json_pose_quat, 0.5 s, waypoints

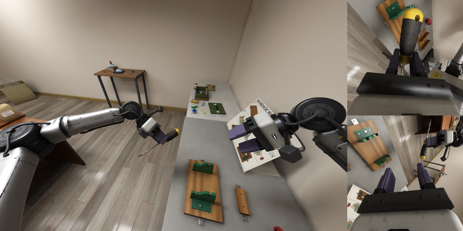R 545 -21 371, -20 68 -70, -13 69 71, 54. L 510 250 269, 10 -71 -70, -36 -68 64, 27. Base. Head 29 37. Camera 236 42 653, 70 38 -60, 48 -88 0
{"right": {"position": [0.545, -0.021, 0.371], "rotation": [0.067, 0.098, -0.918, -0.378], "gripper": 0.054}, "left": {"position": [0.510, 0.250, 0.269], "rotation": [0.373, 0.909, -0.151, 0.114], "gripper": 0.027}, "base": [0.000, 0.000, 0.000], "head": [0.500, 0.645]}

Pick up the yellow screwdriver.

{"right": {"position": [0.546, -0.021, 0.371]}, "left": {"position": [0.518, 0.130, 0.285], "rotation": [0.364, 0.778, -0.410, 0.306], "gripper": 0.000}}
